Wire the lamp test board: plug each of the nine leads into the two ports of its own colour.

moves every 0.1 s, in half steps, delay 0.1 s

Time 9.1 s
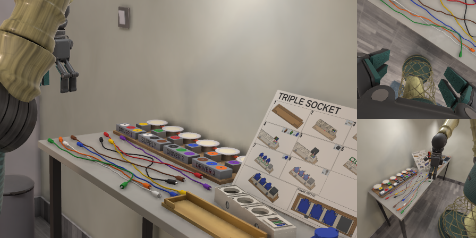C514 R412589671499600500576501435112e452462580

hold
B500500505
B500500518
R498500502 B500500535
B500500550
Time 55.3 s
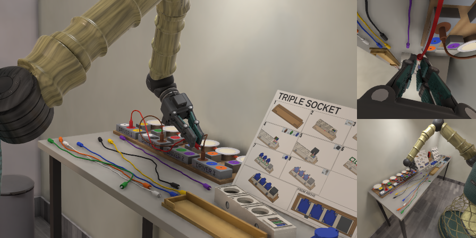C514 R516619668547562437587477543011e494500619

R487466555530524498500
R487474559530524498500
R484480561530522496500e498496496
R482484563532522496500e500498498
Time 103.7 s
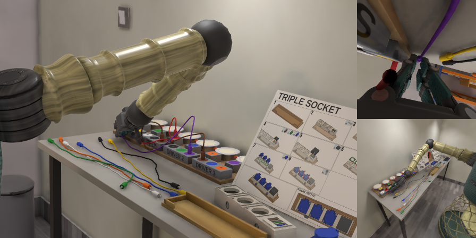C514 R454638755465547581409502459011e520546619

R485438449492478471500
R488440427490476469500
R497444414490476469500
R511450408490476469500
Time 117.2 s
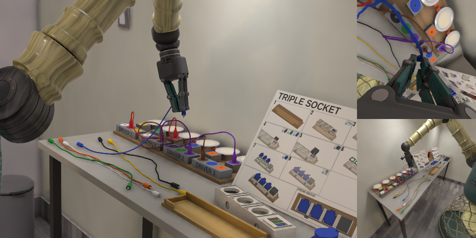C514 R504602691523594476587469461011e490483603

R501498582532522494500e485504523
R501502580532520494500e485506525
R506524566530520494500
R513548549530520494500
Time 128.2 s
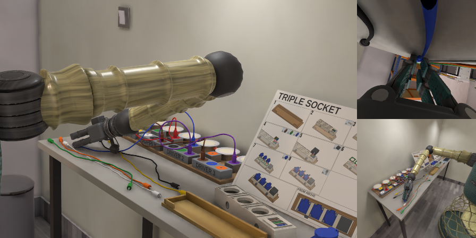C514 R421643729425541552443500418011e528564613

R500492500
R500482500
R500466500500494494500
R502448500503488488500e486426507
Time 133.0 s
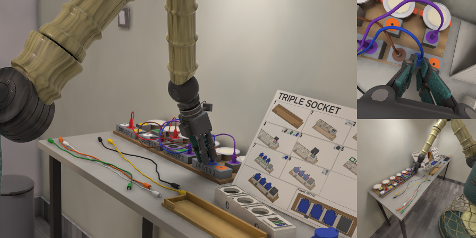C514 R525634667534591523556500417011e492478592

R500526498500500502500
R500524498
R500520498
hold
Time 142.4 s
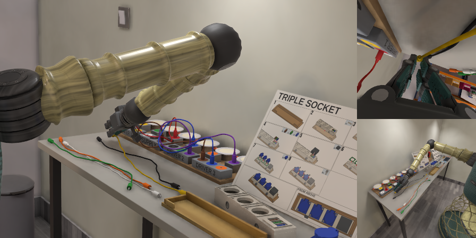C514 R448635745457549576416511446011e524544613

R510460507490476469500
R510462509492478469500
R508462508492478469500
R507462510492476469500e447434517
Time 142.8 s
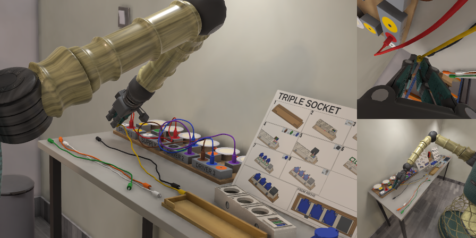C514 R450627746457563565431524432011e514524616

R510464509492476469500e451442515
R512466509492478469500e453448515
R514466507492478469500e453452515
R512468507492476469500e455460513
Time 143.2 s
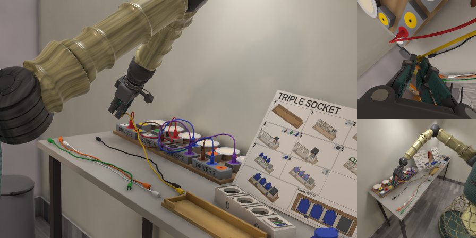C514 R452619748463575554451533420011e503512619

R516470507492478469500e457464514
R520474503492478469500
R522476503492476469500
R524482501492476469500
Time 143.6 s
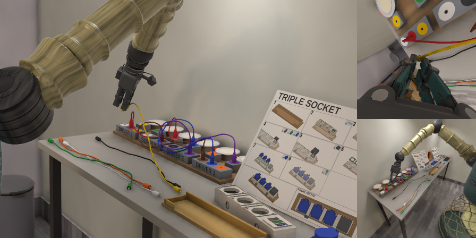C514 R455613749472586544474537411011e495504622

R524488499492478469500
R526492500492478469500
R524498499492478469500
R524508501492478469500e467494522
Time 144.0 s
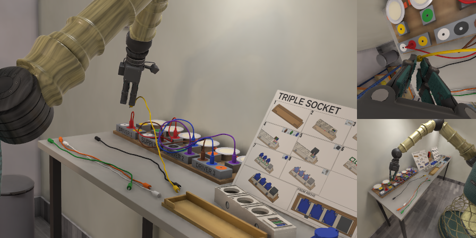C514 R461610749486593535498535406011e487499625

R514520505492476469500e462500528
R504530506492476469500
R498536508492478469500
R498536508492478469500
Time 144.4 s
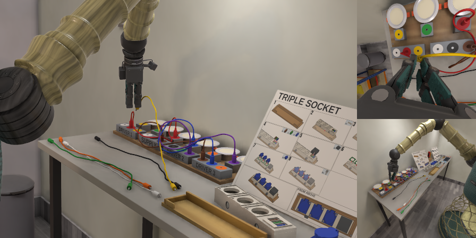C514 R464614750502596528522527406011e478498631

R498536506492476469500
R500536506492476469500
R498534508494478470500
R498534508494478472500e442510535
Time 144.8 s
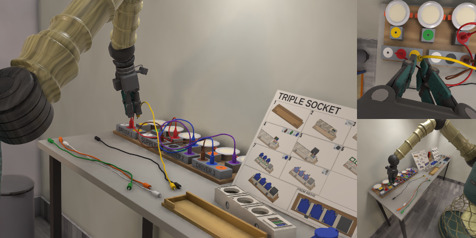C514 R464622751519595524543514411011e465499639

R498532506493482476500e454512529
R500528504495486482500
R502518502
R500510502
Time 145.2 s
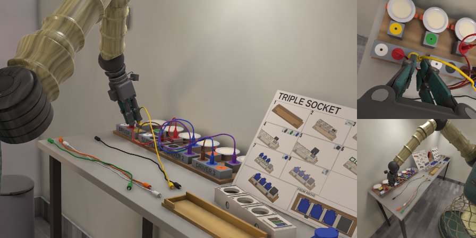C514 R464629753532592523556501417011e455502646

R496510508
R491514514
R491510510
hold
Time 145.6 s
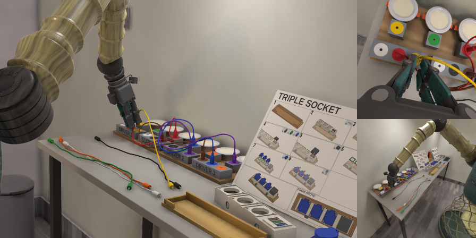C514 R463632755533592523557500418011e454504648

hold
hold
hold
R498502502
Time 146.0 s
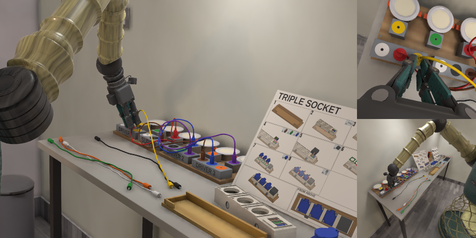C514 R463632755533592523557500418011e453504648

R498504500
R500510500
R500514500
R500516500
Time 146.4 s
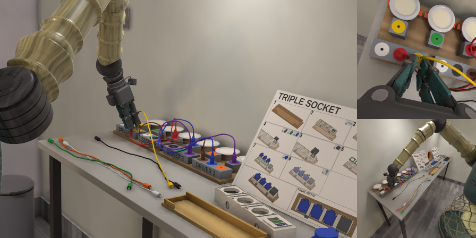C514 R463633755533592523557500418011e453505649

R500520500
R500526500
R500530500
hold
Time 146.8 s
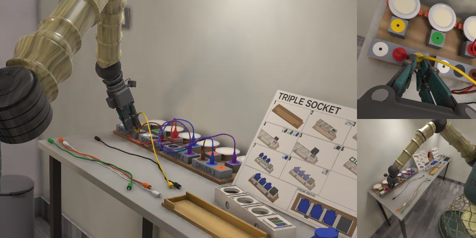C514 R463635755534591524556501417011e451505650

R500522500
hold
hold
R500508500
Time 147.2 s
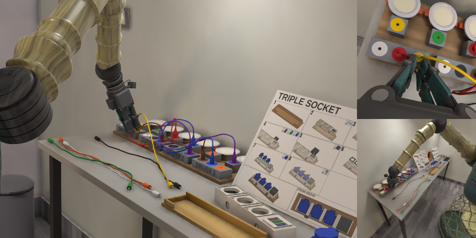C514 R463636755534591524556501417011e451506650

R500498500
R500496500
hold
R498496500
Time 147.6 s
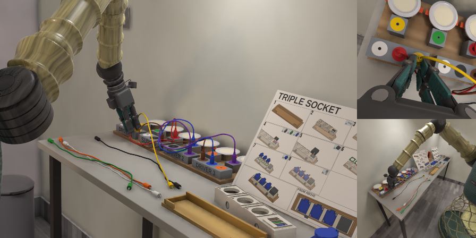C514 R463636755533592523557500418011e452506649

hold
R498496500500500498516
Re504500498
hold
hold
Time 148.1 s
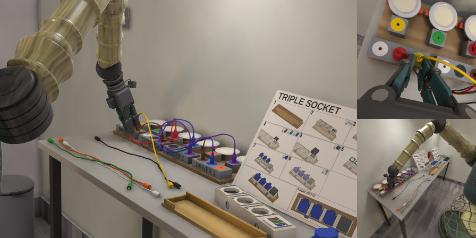C514 R463635755534591523557500418026e452506649

hold
R496494498
R496484496
R492470496
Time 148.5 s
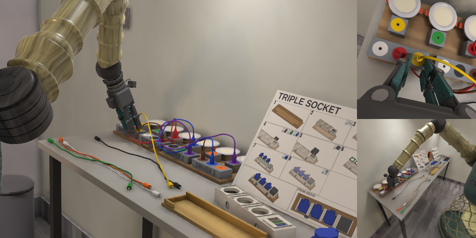C514 R463635755534591523557500418027e453506649

R488454493
R485436489496496502500
R485420487490492505500e530468466
R487408487484490507500e542476464
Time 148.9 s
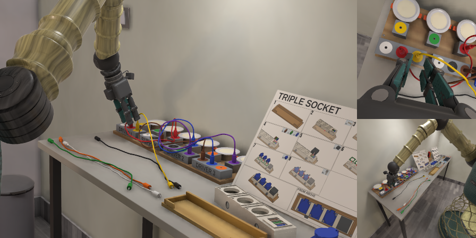C514 R460625753533592522558499418028e452500645

R489400487477488509500e544482466
R489398485475486509500e538486472
R495400480475486511500e534486474
R509422454475486511500e540482464
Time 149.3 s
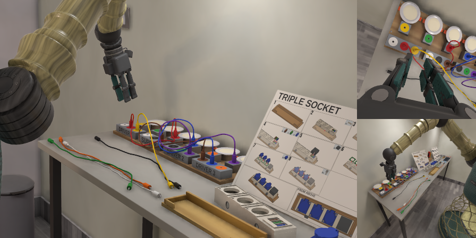C514 R458605750526596512565491425028e461495638

R522448427475484509500e549478453
R529470410475484509500e555480449
R534482404475486511500
R534494402473486510500
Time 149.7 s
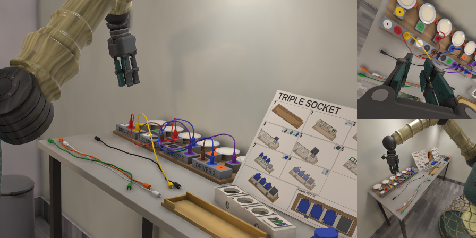C514 R461592737519598498574484435028e471490628

R536498404473486508500
R536502404473486508500e553498455
R536502404475486509500e555502455
R536506404475486511500e549504457
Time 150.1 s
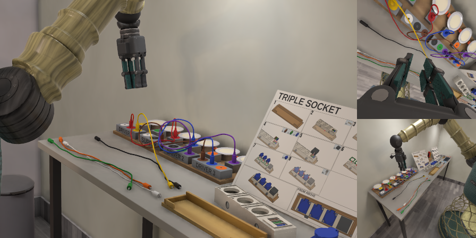C514 R469591716514597482582478447028e482487617

R535508406473486510500e544504458
R535510406473484508500e542506460
R535510408473484508500e540506462
R535512408473486508500e540508462
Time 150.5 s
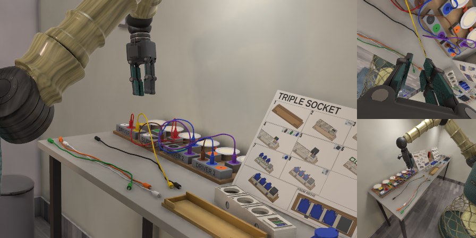C514 R477592696510594467589476461028e492488608

R535514408475486509500e538510462
R535516408475486509500e536512464
R535518410473486508500e534512468
R535522410473484508500e534514470
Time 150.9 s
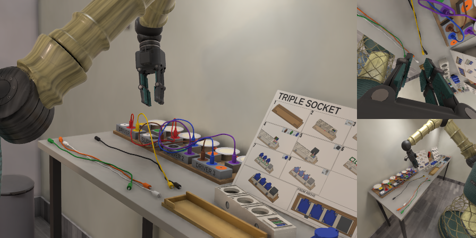C514 R484595676509587452594476475028e500489599

R533528412475484509500e534518472
R533532414475486509500e531520476
R533540416473486508500e529524484
R530552424473484508500e528530496
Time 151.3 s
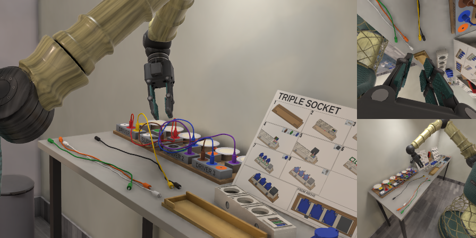C514 R492600657510578438597479490028e508493592

R526564433475484509500e525538511
R521578453475486509500e518546535
R514588473475486509500e511556559
R507590490475484509500e504562572
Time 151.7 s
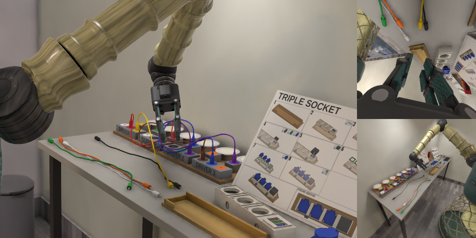C514 R498614643513567426599485504028e513501594

R504584498477484509500e496562576
R502570502477486509500e492558570
R502552504477486509500
R500534504482488507500e481532551
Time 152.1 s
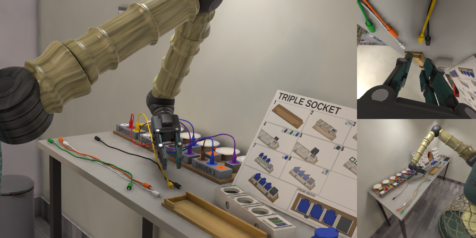C514 R499632642517553417598494517028e512514610

R500520504488490505500e478514541
R498508502e485502521
hold
hold
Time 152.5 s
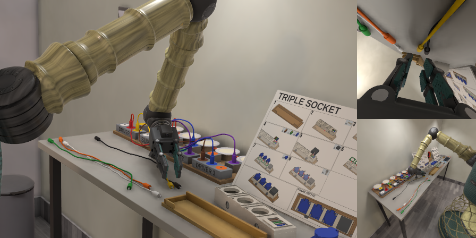C514 R499637643521545413597500524028e509519619

R500498500500500500500
R498500500500500500490
R496502498
R494506496500498500500
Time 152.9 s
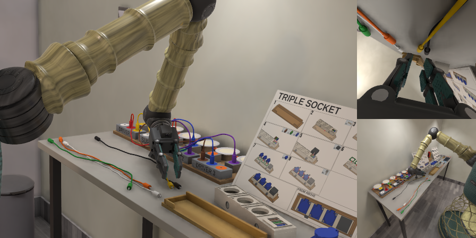C514 R499637643521545414597500524023e508519619

R496510496
R496512498
R490508497
R482504495
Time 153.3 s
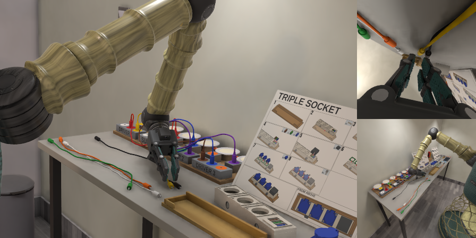C514 R498639642522545414597500525018e508519620

R478500495
R478500495
R486510497
R496518500
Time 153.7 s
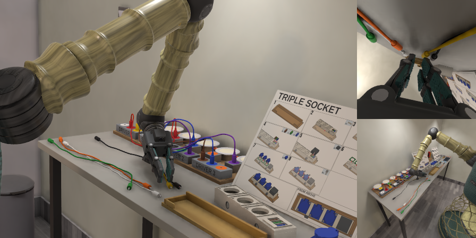C514 R494640641522545414597500525018e507519621

R500518500500500500482e506514502
hold
hold
hold
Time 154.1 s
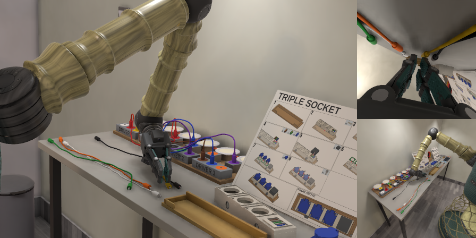C514 R494640641523544413597498525000e507520622

hold
hold
R502502502500500500500
hold
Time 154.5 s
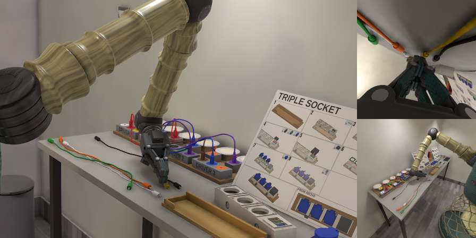C514 R494640641523544413597499525000e507520622

hold
hold
R500500500500500500500
hold
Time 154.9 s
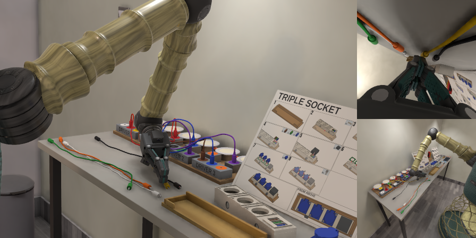C514 R494640641523543413597499525000e506520623

hold
hold
hold
R500500500500500500528
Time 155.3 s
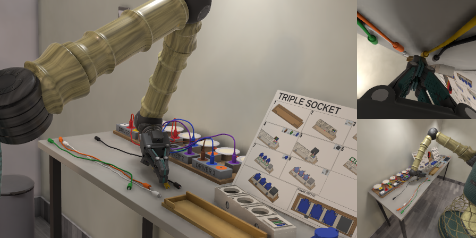C514 R494640641523543413597499525000e506520623

hold
hold
hold
hold
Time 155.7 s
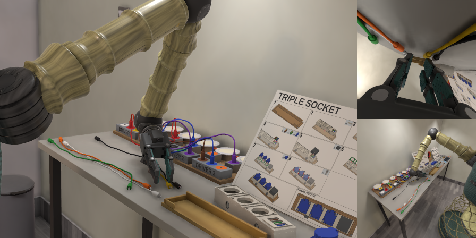C514 R494640641523543413597499525027e506520623

hold
R500500500502500502500
R502498500504500504500
R502490500504500504500
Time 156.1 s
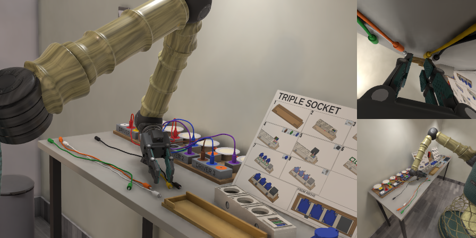C514 R494640641523544413597499525027e506520622

R500478500
R498474502502500500500
hold
hold
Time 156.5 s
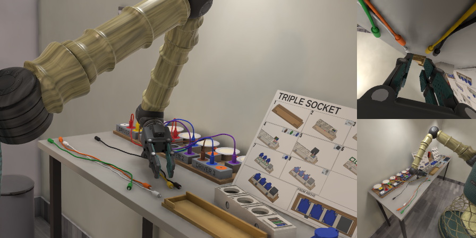C514 R494636641522546414597500525028e507517619

hold
hold
hold
R495476514
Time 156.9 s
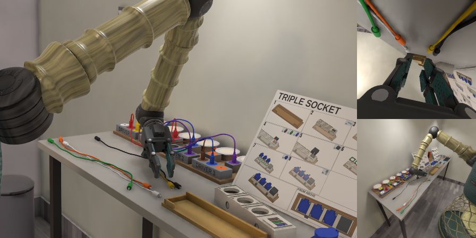C514 R494636641522546414597500525028e507516619

R492456528500500500540e457458516
R490446533500500500540e449452517
R488446533500500498540e447454517
R492446534500500500540e443454517
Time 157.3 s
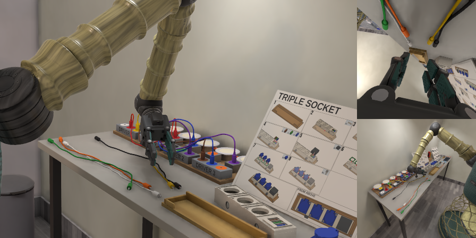C514 R492627647522546414597500525054e500510621

R492452530500500500534
R493470520
hold
hold
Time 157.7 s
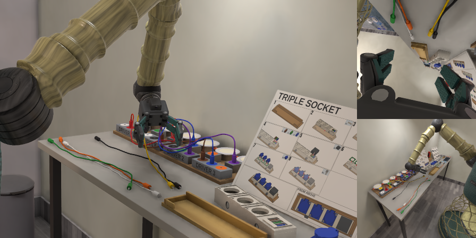C514 R491619652522546414597500525099e492502623

hold
hold
hold
R497500490500494500460
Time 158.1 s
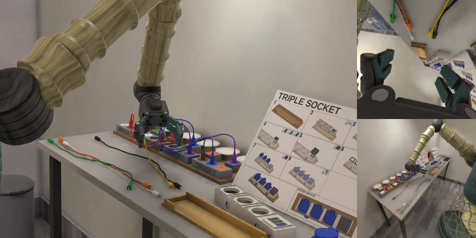C514 R491619652522546414597500525099e492502623

R491500477500486500460
R480498459500478500460
R471504444498474500460e489474487
R470532438500478500471e496494500
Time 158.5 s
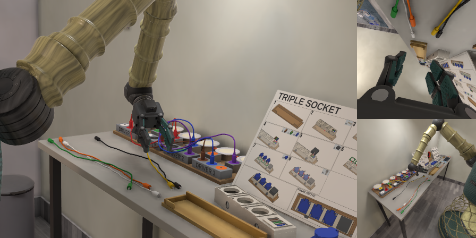C514 R488620646533545417593500537051e490499622

R477566445500484500500e503520518
R507584476500492500500e510548535
R535582510e518560535
R555552527500500500500e521546519
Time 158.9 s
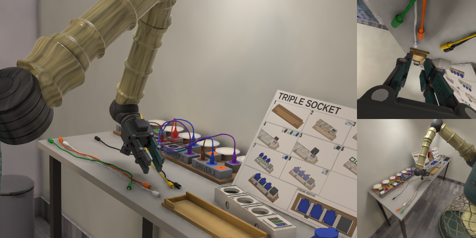C514 R487634637541545421589500546028e490503626

R558520529
R545500523
R525496513
R512498507
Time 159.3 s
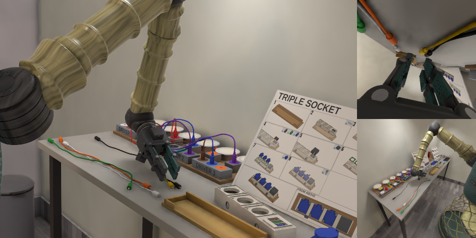C514 R498638643541545421589500546028e493510628

hold
hold
hold
R496504500500500500492
R496508498
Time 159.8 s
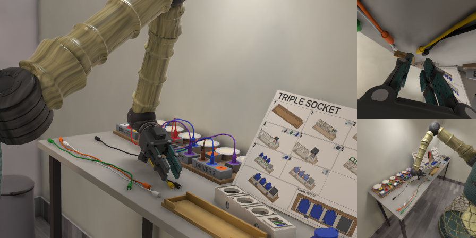C514 R499638643541545421589500546028e494510628

R496512498
R498514498
R494510496
R488504493
